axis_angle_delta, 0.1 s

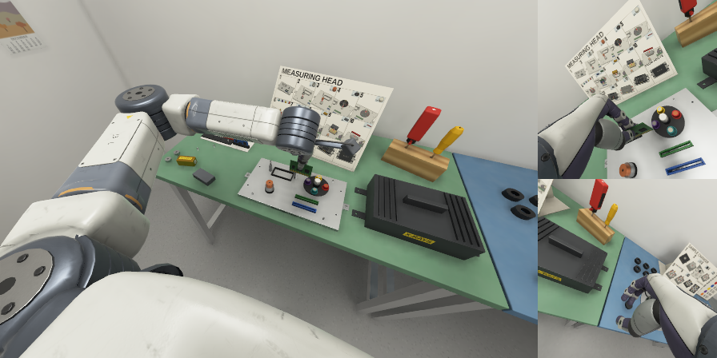R 395 -456 187, 0 0 -100, 98 -21 0, 28, tips 15 26 125, 24 68 125, 7 68 125, -10 40 66, -21 40 59. L 515 90 137, 7 2 -100, -99 -10 -7, 0, tips 14 -40 124, 23 -50 125, 6 -52 125, -10 -43 56, -22 -42 50. Base. Head 23 49. Camera 122 30 512, 60 26 -76, 39 -92 0

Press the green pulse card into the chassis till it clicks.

right position: 0.0 0.0 0.0; gripper: 2.8; thumb: 0.0 0.0 0.0; index: 0.0 0.0 0.0; middle: 0.0 0.0 0.0; little: 0.0 0.0 0.0
left position: -2.4 -3.4 -1.1; rotation: -0.26 0.68 0.68 0.9; thumb: 0.5 -2.3 -1.0; index: -0.2 0.7 -0.4; middle: 0.0 0.9 -0.5; ring: 0.0 0.0 0.0; little: 0.1 0.0 0.0
base: 0.0 0.0 0.0
head: -0.2 0.0
